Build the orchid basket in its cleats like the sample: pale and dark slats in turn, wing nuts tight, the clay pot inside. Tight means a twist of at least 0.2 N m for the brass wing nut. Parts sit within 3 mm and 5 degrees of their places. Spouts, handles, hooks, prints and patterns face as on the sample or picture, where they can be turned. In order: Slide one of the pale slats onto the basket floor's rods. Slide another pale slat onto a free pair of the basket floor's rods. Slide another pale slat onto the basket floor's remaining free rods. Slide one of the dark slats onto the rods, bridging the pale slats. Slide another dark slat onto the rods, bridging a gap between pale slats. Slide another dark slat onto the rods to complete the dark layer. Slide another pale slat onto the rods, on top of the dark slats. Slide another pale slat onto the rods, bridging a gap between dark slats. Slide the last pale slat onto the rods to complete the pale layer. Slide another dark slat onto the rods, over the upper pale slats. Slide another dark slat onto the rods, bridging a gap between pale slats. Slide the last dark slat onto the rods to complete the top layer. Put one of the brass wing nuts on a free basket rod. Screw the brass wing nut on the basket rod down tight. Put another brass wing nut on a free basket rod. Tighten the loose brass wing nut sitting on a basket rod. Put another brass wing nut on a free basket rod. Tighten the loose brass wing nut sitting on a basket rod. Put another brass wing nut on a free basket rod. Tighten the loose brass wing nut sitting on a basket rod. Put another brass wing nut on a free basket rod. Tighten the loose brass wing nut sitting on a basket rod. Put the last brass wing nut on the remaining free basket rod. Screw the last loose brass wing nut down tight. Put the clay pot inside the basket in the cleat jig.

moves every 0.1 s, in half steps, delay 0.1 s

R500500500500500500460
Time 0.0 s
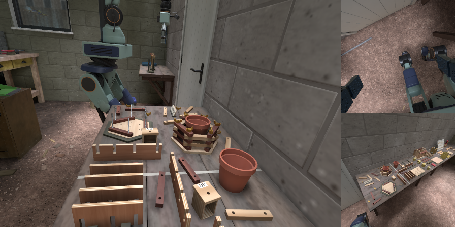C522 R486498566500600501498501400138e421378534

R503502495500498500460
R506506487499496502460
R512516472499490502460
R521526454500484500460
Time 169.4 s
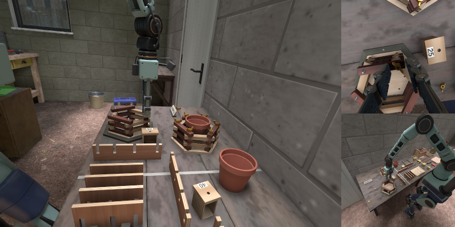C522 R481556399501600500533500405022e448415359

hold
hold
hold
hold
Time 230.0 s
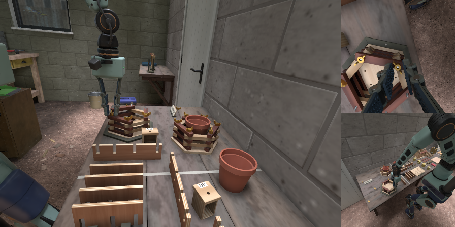C522 R450557395500600501401501485027e413410370

R501500498500404500500
R500500500500394500500
R500500500500392500500
R500498500500392500500
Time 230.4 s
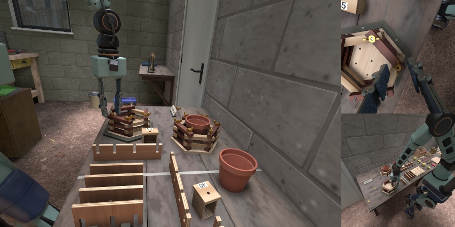C522 R450557395501600500443501418038e422408366

R500498500500392500500
R500500500500394500500
R500500500500392500500
R500500500500394500500
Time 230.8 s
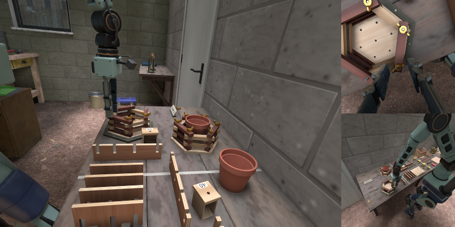C522 R450557395501600500510500400038e427407364

R500500500500394500500
R500500500500394500500
R500500500500394500500
R500500500500394500500
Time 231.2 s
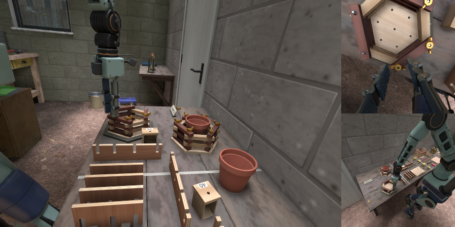C522 R450557395501600501578500438038e434407360

R501500498497398501469
R501500498497422501500
R500500500500454500500
R499500502502480501500
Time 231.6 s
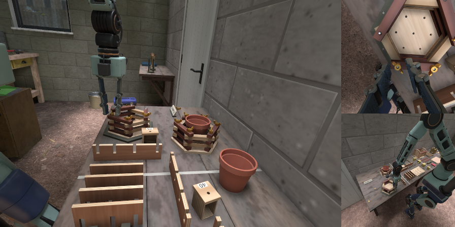C522 R450557395501600500600499498027e440408357

R500500500
hold
hold
hold
hold
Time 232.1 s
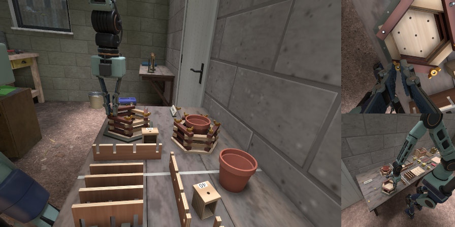C522 R450557395500600500600500503011e442408356

R500500500500524500500
R500500500500550500500
R500500500500578500500
R500500500500596500500
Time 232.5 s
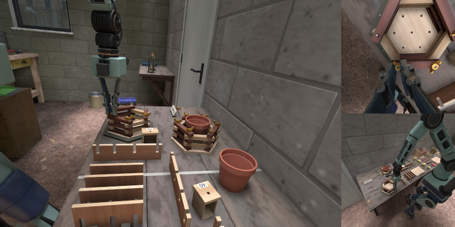C522 R450557395500600501598500478011e440407357

R500500500500606500500
R500500500500602500500
R500500500500580500500
R500500500500484500500
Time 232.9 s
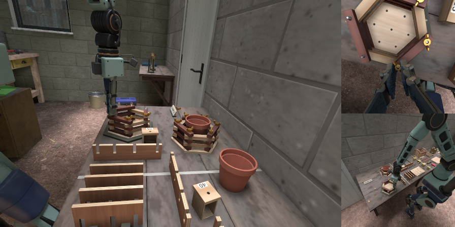C522 R450557395500600501558500419011e434407360

hold
hold
hold
hold
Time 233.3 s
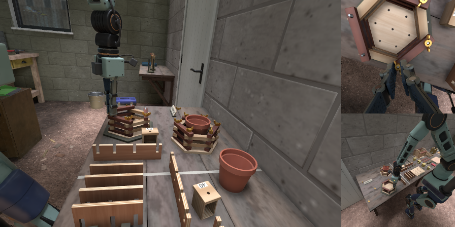C522 R450557395500600501568500427011e434407360

R499500502500498500519
hold
hold
hold
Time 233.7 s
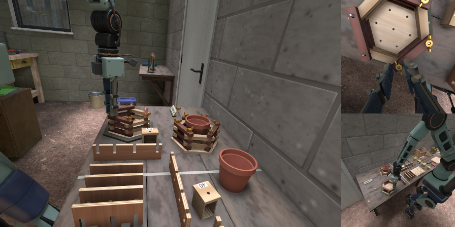C522 R450557395500600501569500428030e434407360

hold
hold
R501488498
R501476503500498500500
R500460519500488500500
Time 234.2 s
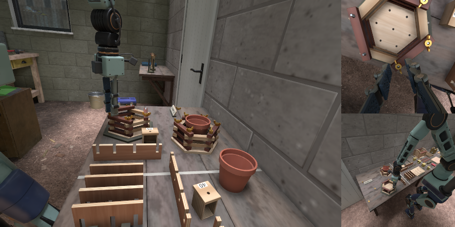C522 R450555395500600501569500428030e434406360

R499452539500472500500
R498460567500446500500
R500476587500424500500
R499488596498412499500
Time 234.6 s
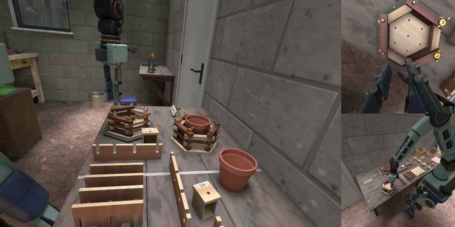C522 R449546408500600501591500458030e434405358

R499494593500410500500
R497498588500410500500
R500500584502410501500
R500500584503410499500
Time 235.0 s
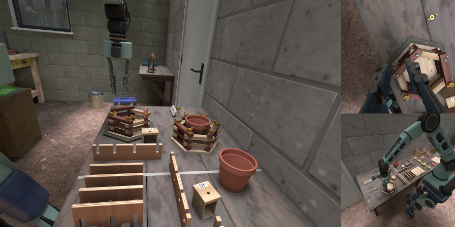C522 R449545425500600499599500516030e439412362

R500502587503408499500
R497504585500410500500
R498506583500412500500
R499510582503410499500
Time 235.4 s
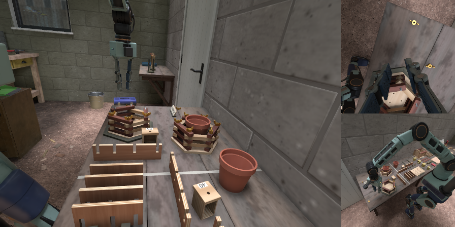C522 R448546443500600499566501575030e444425369

R499516582503410499500
R498536583503418499500
R498556576503432499500
R500570549503458499500
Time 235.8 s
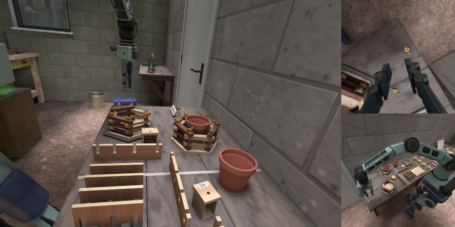C522 R448551461500600499509501600030e444444378

R500572523503484499500
R502556508
R501534503
R500516500
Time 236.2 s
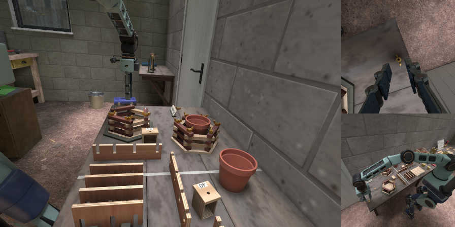C522 R448565465500600500496500600030e440461384

hold
hold
hold
R500510500
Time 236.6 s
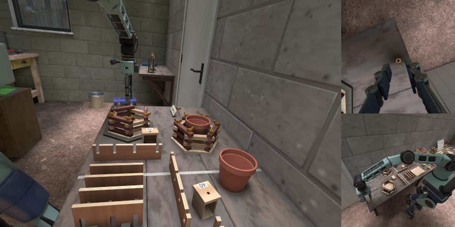C522 R448566465500600500497500600030e440462384

R499522502
R499532502
R499534502
R500530500
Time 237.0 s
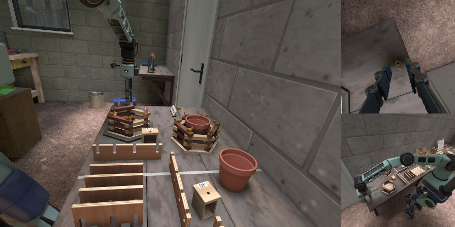C522 R448571465500600500497500600030e439465384

R500524500
R499514502
R499510502
hold
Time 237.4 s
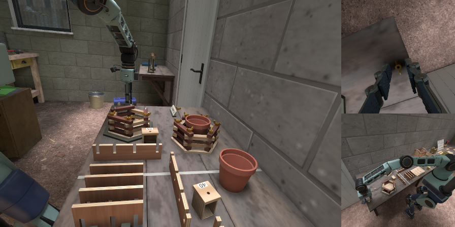C522 R447575466500600500497500600030e438470385

hold
hold
R500500500500500500476
hold
hold
